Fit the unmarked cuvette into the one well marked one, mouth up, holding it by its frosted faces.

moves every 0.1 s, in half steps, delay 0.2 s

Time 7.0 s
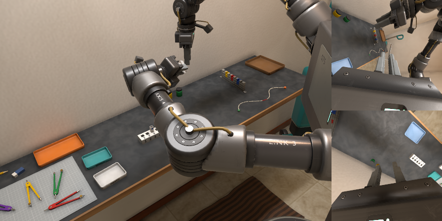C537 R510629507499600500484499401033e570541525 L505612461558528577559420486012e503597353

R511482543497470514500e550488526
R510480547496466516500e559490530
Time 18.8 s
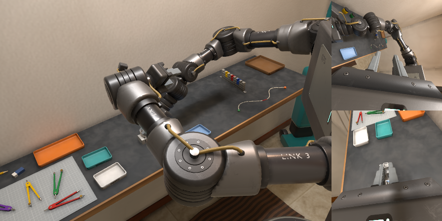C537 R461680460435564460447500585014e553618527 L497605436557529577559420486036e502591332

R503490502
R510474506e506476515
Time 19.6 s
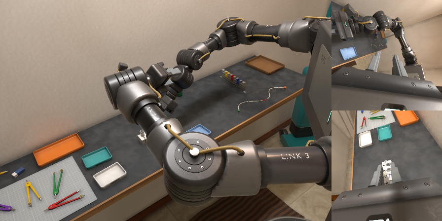C537 R468668465435564460448500585024e557611534 L497605436557529577559420486036e502591332

R521476512
R509488505
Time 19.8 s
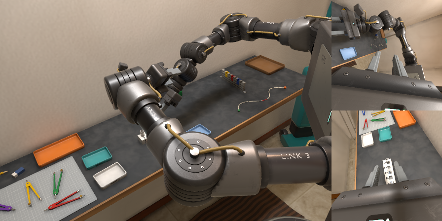C537 R473662467435564460448500585040e562607539 L497605436557529577559420486036e502591332

hold
hold
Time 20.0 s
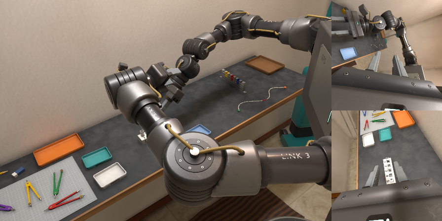C537 R474660468435564460447500585040e563606540 L497605436557529577559420486036e502591332

hold
hold
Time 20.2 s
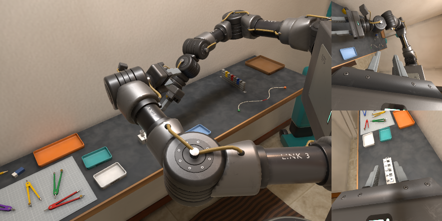C537 R474660468435564460447500585040e563606540 L496605436557529577559420486036e502591332

hold
hold
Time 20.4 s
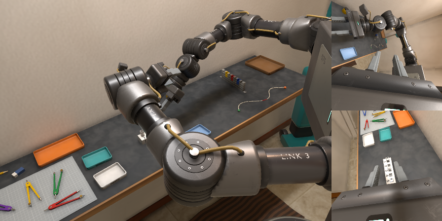C537 R474660468435564460447500585040e563606540 L496605436557529577559420486036e502591332

hold
hold
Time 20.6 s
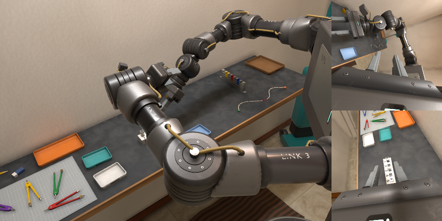C537 R474660468435564460447500585040e563606540 L497605436557529577559420486036e502591332

hold
hold
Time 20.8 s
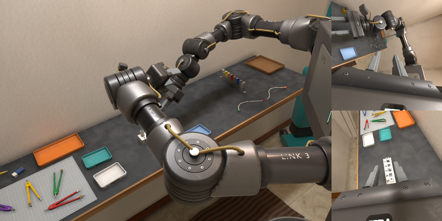C537 R474660468435564460447500585040e563606540 L496605436557529577559420486036e502591332

done
